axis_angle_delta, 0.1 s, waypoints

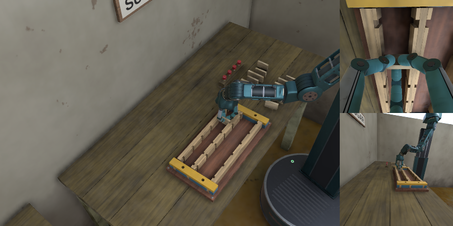R 401 -359 72, 3 2 -100, 29 96 3, 10, tips 0 -12 151, 11 6 151, -13 8 151. Base. Camera 1109 301 1260, -34 -55 -77, -80 60 -7

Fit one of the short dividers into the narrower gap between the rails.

position: 0.0 0.0 -0.9; rotation: -0.91 0.41 0.04 0.4; gripper: 0.0; thumb: -0.1 0.3 -0.1; index: -0.5 0.3 -0.2; middle: 1.1 -0.9 -0.7
base: -0.1 0.0 0.0
